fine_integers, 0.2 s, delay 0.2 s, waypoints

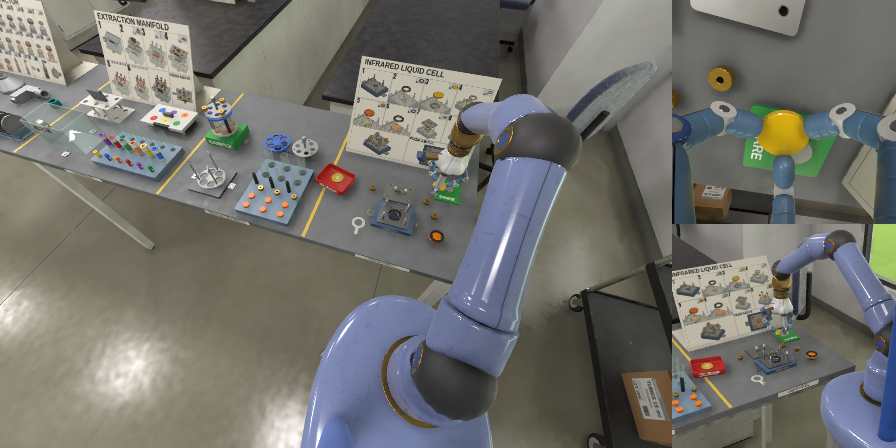R 620 -61 34, 0 1 -100, 91 -41 -1, 34, tips 0 -26 132, 21 12 132, -21 12 132. Base. Camera 8 164 701, 52 10 -85, 18 -98 0
61972,-6128,3448,-26324,-16955,-14,3438,0,-2616,13220,2142,1243,13222,-2140,1224,13191,0,0,0

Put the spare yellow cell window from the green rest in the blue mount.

63012,-8986,3448,-31042,-4447,-27,2019,0,-2399,13114,1843,943,13022,-1698,1012,12989,-40,-6,1
